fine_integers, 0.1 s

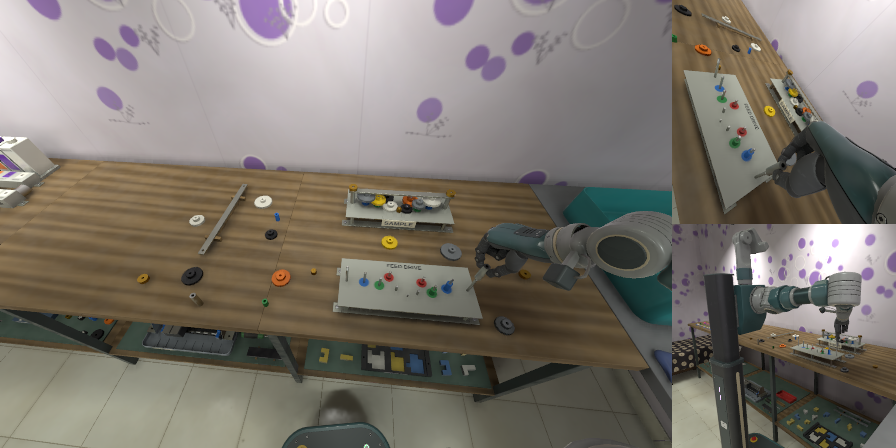R 385 -340 146, 2 2 -100, 90 43 2, 2, tips 15 35 124, 16 58 125, 7 45 63, -10 42 56, -22 42 51. Base. Camera 130 -11 592, 67 -5 -74, -7 -100 0
38537,-34031,14642,16778,26491,350,176,1514,3453,12437,1577,5804,12549,658,4453,6283,-1007,4238,5589,-2203,4163,5069,0,0,0

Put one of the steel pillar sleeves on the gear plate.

38533,-34040,14654,16779,26490,343,0,1630,4332,12133,1689,4988,12289,649,4450,6266,-1057,4190,5646,-2171,4162,5058,0,0,0
